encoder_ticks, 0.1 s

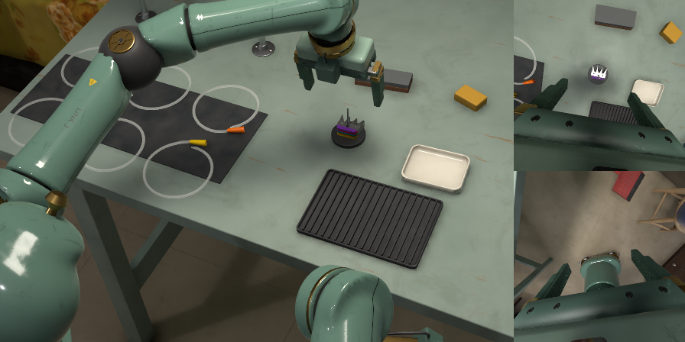R joints 141 28 -93 99 -104 118 -147, 535 -97 171, 0 0 -100, 0 -100 0, 110. L joints 138 45 -111 58 131 -108 95, 705 450 127, 14 15 -98, 77 -64 2, 110. Torso joints 86. Camera 418 -507 1062, 9 66 -74, 97 -24 -10
3652,2363,989,3179,862,3386,372,110,3613,2561,783,2706,3534,823,3127,110,86

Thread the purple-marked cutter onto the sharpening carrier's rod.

3652,2363,989,3178,862,3385,372,110,3651,2579,774,2779,3558,790,3193,110,86
